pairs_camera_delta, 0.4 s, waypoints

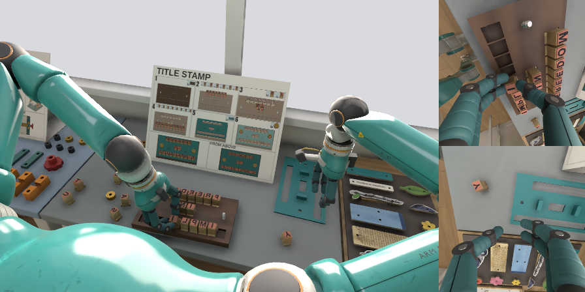R 250 120 731, -1 78 62, 10 -62 78, 28, tips 0 -23 145, 12 22 147, -12 22 147. L -119 173 730, 26 67 69, 53 -70 48, 13, tips 0 15 146, 12 -13 146, -12 -16 147. Base. Camera 1451, 1 -78 -63

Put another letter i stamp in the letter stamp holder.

R: position x=+0 y=+0 z=+0 thumb thumb_x=+0 thumb_y=+0 thumb_z=+0 index index_x=+0 index_y=+0 index_z=+0 middle middle_x=+0 middle_y=+0 middle_z=+0 | L: position x=+6 y=+2 z=+6 rotation rx=-5.6 ry=-8.4 rz=+10.2 grip=-2 thumb thumb_x=+0 thumb_y=-2 thumb_z=-1 index index_x=+0 index_y=+0 index_z=+0 middle middle_x=+0 middle_y=+1 middle_z=+0 | base forward=+0 left=+0 turn_left=+0.0
